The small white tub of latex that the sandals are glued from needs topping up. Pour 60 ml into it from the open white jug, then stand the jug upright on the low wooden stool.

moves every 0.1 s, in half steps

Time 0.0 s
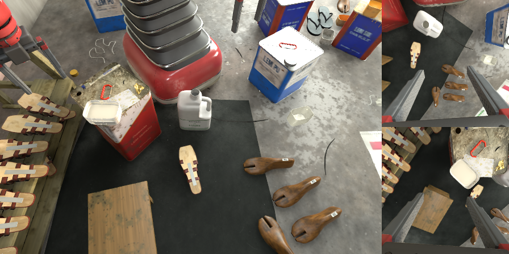C561 R407616346500600500582500557080e419542392 L543614399500600500582500557080e518541441

R500502498500500500462 L500502498
R504502499500498500500
R512502500500496502500 L503500496
R528502501499490504500 L507500493500498500500
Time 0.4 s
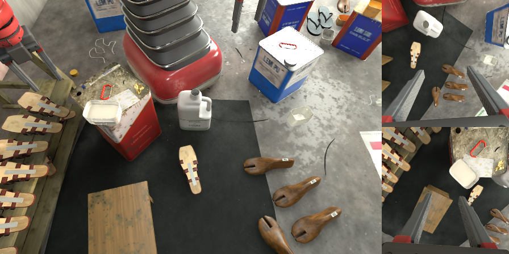C561 R408616346500600500582500558050e420543393 L543614399500600500582500557080e518541441

R546500505499482506500 L512500492
R565502510499474508500 L518500489498496500500
R583502516498468512500 L521500488
R596504518495464513500 L525498484496496499500
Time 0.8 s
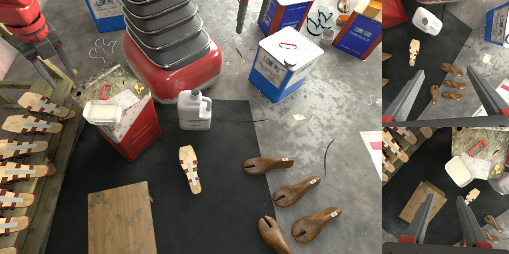C561 R420615348493600497571507570042e424546397 L546613398500600499581500559080e521541440

R604504522495460513500 L526498483496496499500
R601506523497458514500 L526500483496494499500
R599506525497458514500 L525500484
R597506525497458516500 L528498483498496498500
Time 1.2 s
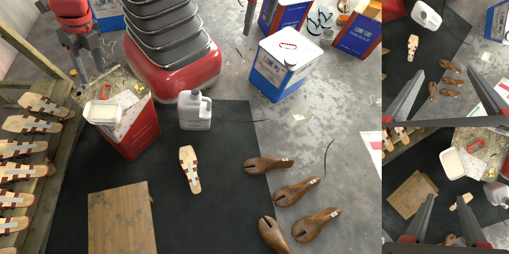C561 R438615352486599492550515586042e434551404 L551613395501600497579501561080e525540439

R597506527495458515500 L528498483496496497500
R594508530497458516500 L530496481496494497500
R592508530497458514500 L530498483496494499500
R587510533497458514500 L530498481496494499500
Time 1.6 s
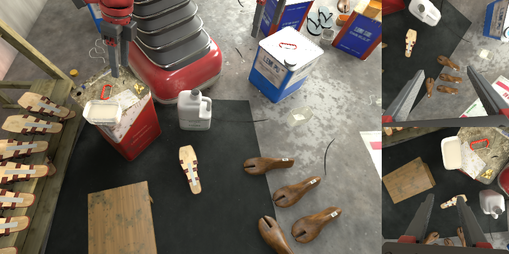C561 R453616357480597485528520594042e443554409 L555612393502600495578501563080e530540438

R585510533497458514500 L528500483496496499500
R583510534495458515500 L526498483496496499500
R580514538497460516500 L528498483496496499500
R578514539497460516500 L526498481496494499500
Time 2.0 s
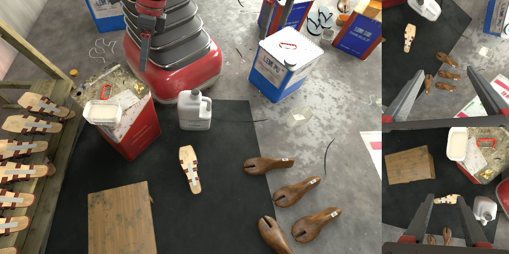C561 R470618365475594476497525597042e451556414 L561612390503600493576503565080e535539437

R578512539497458514500 L528498481
R575514543497458514500 L528496481496496497500
R573516544495458513500 L530498483496496497500
R571516546495458515500 L525500484496494499500
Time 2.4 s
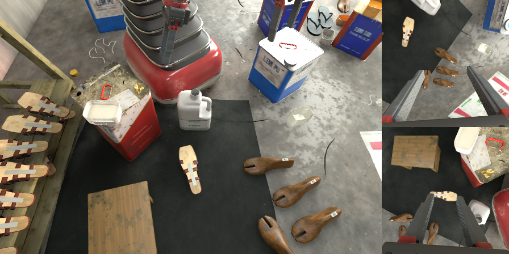C561 R483620373474591466470526592042e458558419 L566611387504599491574503567080e540538436

R571516546495458515500 L527500485
R568516548497458516500 L528498483498494500500
R564518549497458514500 L530496481496496499500
R559520552497458514500 L528496481496494499500
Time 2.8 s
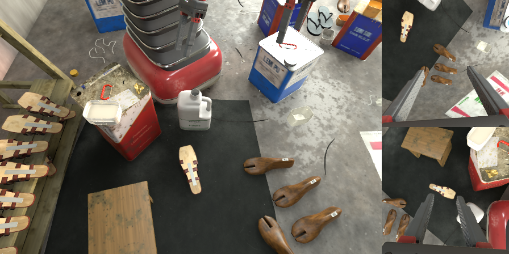C561 R495623381476587457445524580042e464560423 L571611384505599489571504570080e546537435

R557520554497458516500 L528498483496496499500
R557522556495460515500 L526500483496496499500
R556522558495460515500 L530498483496496497500
R552524559495460513500 L530498483496494497500
